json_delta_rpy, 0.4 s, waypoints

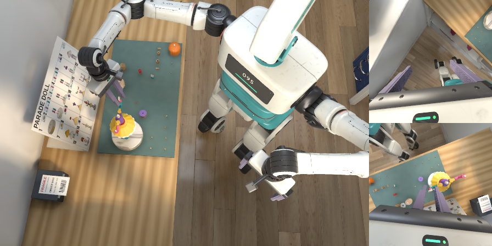R 483 -317 289, -6 22 -97, 97 24 0, 26. L 357 258 403, 0 0 -100, 0 -100 0, 128. Base. Camera 663 206 1436, -24 -23 -94, -73 69 2

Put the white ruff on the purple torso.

{"right": {"position": {"x": 0.0, "y": 0.0, "z": 14.0}, "grip": 0.46}, "left": {"position": {"x": -0.1, "y": -0.1, "z": -0.2}}, "base": {"forward": -0.1, "left": 0.0, "turn_left": 0.0}}
